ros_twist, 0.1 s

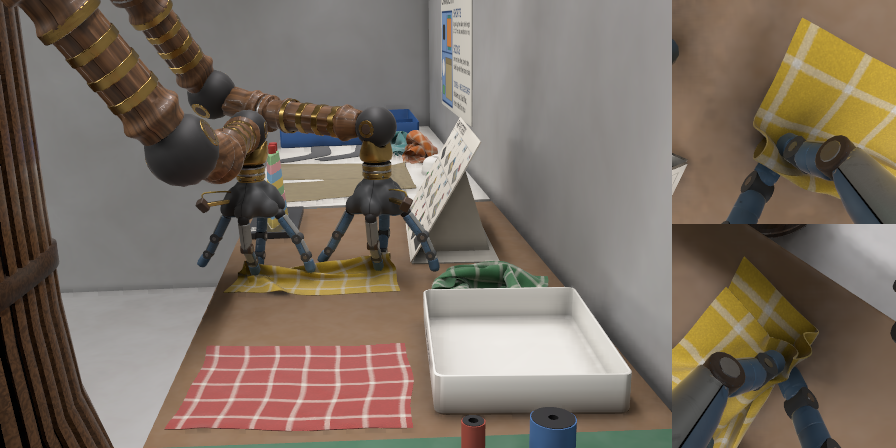R 332 310 35, 0 -1 -100, 20 98 -1, 0, tips 0 -13 181, 124 0 174, 0 5 181, -116 0 177. L 588 312 33, -1 0 -100, -25 -97 0, 0, tips 0 5 179, 116 0 177, -1 -12 179, -124 0 174. Base. Camera 589 -1220 522, -6 97 -26, 100 5 -4

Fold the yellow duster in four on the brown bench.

right_twist: {linear: {x: -0.003, y: 0.060, z: -0.023}, angular: {x: 0.00, y: 0.00, z: 0.00}}
right_gripper: {position: 0.000}
right_thumb: {thumb_x: 0.000, thumb_y: 0.000, thumb_z: 0.000}
right_index: {index_x: 0.000, index_y: 0.000, index_z: 0.000}
right_middle: {middle_x: 0.000, middle_y: 0.000, middle_z: 0.000}
right_ring: {ring_x: 0.000, ring_y: 0.000, ring_z: 0.000}
left_twist: {linear: {x: 0.000, y: 0.053, z: -0.022}, angular: {x: 0.00, y: 0.00, z: 0.00}}
left_gripper: {position: 0.000}
left_thumb: {thumb_x: 0.000, thumb_y: 0.000, thumb_z: 0.000}
left_index: {index_x: 0.000, index_y: 0.000, index_z: 0.000}
left_middle: {middle_x: 0.000, middle_y: 0.000, middle_z: 0.000}
left_ring: {ring_x: 0.000, ring_y: 0.000, ring_z: 0.000}
cmd_vel: {linear: {x: 0.000, y: 0.000}, angular: {z: 0.00}}
